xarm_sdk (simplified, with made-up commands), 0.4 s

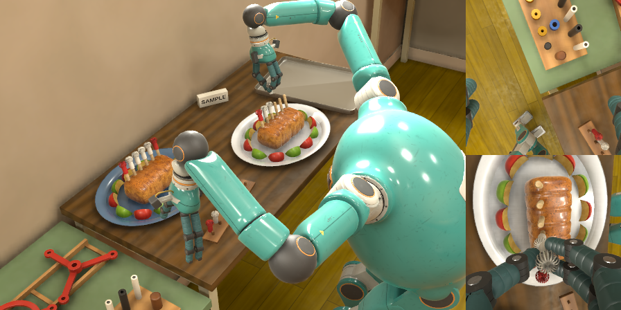R 434 -295 1037, -19 7 -98, -92 34 20, 3, tips 0 -11 145, 12 10 146, -12 9 147. L 438 449 1091, 18 11 -98, 75 -66 7, 126, tips 0 75 145, 12 -74 147, -12 -74 147. Base. Camera -31 1316 2048, 28 -74 -61, -95 -31 -6
right.set_servo_cartesian([434.2, -295.0, 1036.7, 168.4, 0.0, -110.4])
right.set_gripper_position(20)
right.move_thumb(0.0, -10.9, 144.9)
right.move_index(11.5, 9.6, 146.0)
right.move_middle(-11.5, 8.8, 146.5)
left.set_servo_cartesian([437.8, 449.3, 1091.1, 176.0, -11.7, 49.7])
left.set_gripper_position(850)
left.move_thumb(0.0, 75.1, 145.4)
left.move_index(11.5, -74.0, 146.6)
left.move_middle(-11.5, -74.0, 146.6)
base.move(0.0, 0.0, 0.0)

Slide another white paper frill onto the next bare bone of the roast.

right.set_servo_cartesian([434.2, -311.0, 1028.2, 168.3, -0.4, -110.2])
right.set_gripper_position(0)
right.move_thumb(0.0, -7.5, 143.9)
right.move_index(11.5, 7.1, 145.2)
right.move_middle(-11.5, 5.7, 145.4)
left.set_servo_cartesian([438.0, 449.6, 1090.4, 176.0, -11.7, 49.7])
